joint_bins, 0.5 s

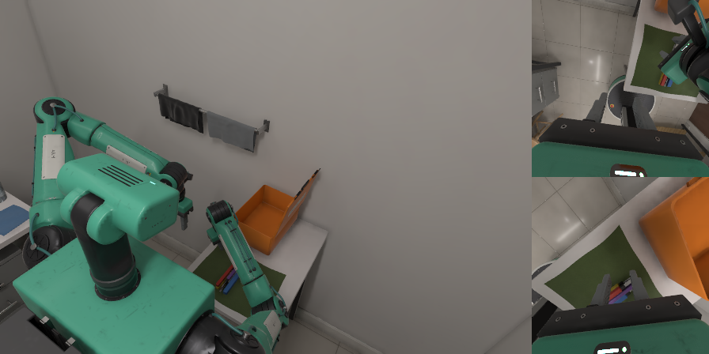R joints 43 -3 -54 95 25 -116 -4, 537 77 91, 20 -3 -98, 88 -43 19, 35. L joints 128 47 -126 133 -76 69 -104, 416 202 241, 2 0 -100, 0 -100 0, 48. Torso joints 653. Base. Camera -138 -368 1063, 72 33 -61, 49 -87 10

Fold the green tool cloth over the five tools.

127 117 141 109 130 128 184 80 103 125 125 135 91 117 150 104 129 128 128 128
